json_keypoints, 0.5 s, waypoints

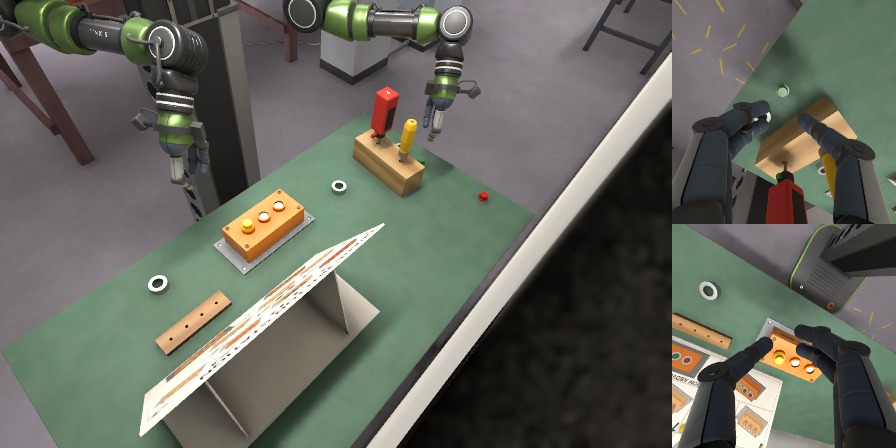R 223 -238 1031, 0 0 -100, -57 82 0, 24, tips 0 -21 145, 12 20 147, -12 20 147. L 441 306 974, 0 1 -100, 59 -81 -1, 32, tips 0 25 145, 12 -24 147, -12 -24 147. Base. Camera 777 -469 1604, -38 48 -79, 73 68 6
{"right": {"points": [222.5, -237.7, 1151.5, 235.1, -255.7, 1031.5, 210.2, -219.6, 1031.5], "thumb": [0.0, -20.9, 145.4], "index": [11.5, 19.8, 146.7], "middle": [-11.5, 20.3, 146.6]}, "left": {"points": [441.7, 305.1, 1094.4, 456.7, 285.0, 974.3, 426.0, 326.6, 974.6], "thumb": [0.0, 24.7, 145.1], "index": [11.5, -24.0, 146.7], "middle": [-11.5, -24.3, 146.5]}, "base": [0.0, 0.0, 0.000]}

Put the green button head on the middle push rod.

{"right": {"points": [222.4, -237.4, 1151.5, 235.2, -255.5, 1031.6, 210.3, -219.3, 1031.5], "thumb": [0.0, -20.4, 145.4], "index": [11.5, 19.5, 146.7], "middle": [-11.5, 21.0, 146.7]}, "left": {"points": [442.3, 305.9, 1018.8, 458.1, 285.2, 898.9, 427.1, 326.4, 898.8], "thumb": [0.0, 24.7, 145.0], "index": [11.5, -23.9, 145.9], "middle": [-11.5, -24.4, 146.5]}, "base": [-0.2, 0.0, 0.000]}
